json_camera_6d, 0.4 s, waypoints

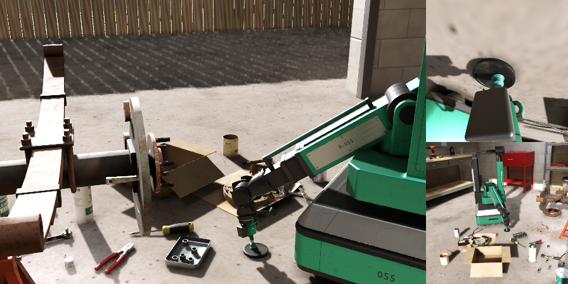R 136 357 1676, 18 97 17, -49 -6 87, 0. Camera 916, -1 -94 -34
{"arm": {"position": [0.136, 0.357, 1.676], "rotation": [-0.853, 0.243, -0.461, -0.488, -0.062, 0.871], "gripper": 0.000}}

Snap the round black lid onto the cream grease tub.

{"arm": {"position": [0.128, 0.357, 1.683], "rotation": [-0.859, 0.225, -0.459, -0.490, -0.105, 0.865], "gripper": 0.000}}
